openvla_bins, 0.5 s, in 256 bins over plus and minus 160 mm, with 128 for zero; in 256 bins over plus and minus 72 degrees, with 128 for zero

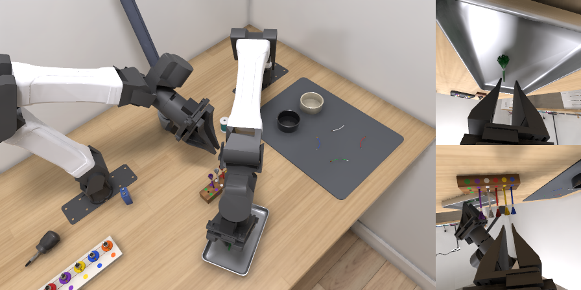R -10 8 804, 79 61 7, 50 -71 50, 14. L 36 223 760, -15 93 35, 92 26 -30, 26. Camera 761, -8 -60 -80

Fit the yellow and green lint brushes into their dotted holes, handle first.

128 128 128 128 128 128 46 125 127 129 129 124 123 90
